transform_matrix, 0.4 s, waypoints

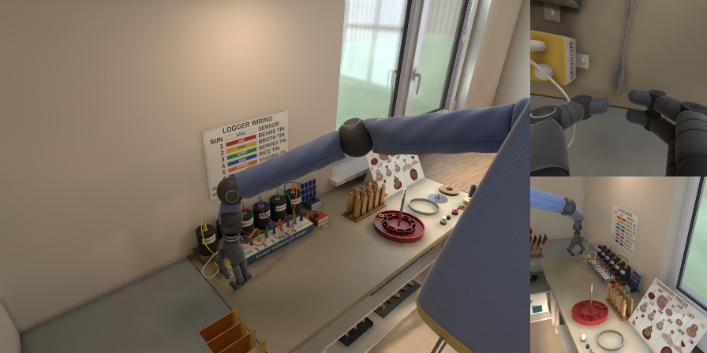R 744 310 56, -2 9 -100, -98 -21 0, 23, tips 0 -24 159, 15 22 160, -15 22 160. Base. Camera -91 650 937, 76 -45 -46, -52 -85 -3
matrix: 0.210 -0.977 -0.017 0.744 -0.974 -0.211 0.086 0.310 -0.087 -0.001 -0.996 0.056; gripper: 0.023; thumb: 0.000 -0.024 0.159; index: 0.015 0.022 0.160; middle: -0.015 0.022 0.160
base: 0.000 0.000 0.000

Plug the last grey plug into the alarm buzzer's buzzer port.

matrix: 0.202 -0.979 -0.018 0.749 -0.976 -0.203 0.084 0.284 -0.086 0.001 -0.996 0.009
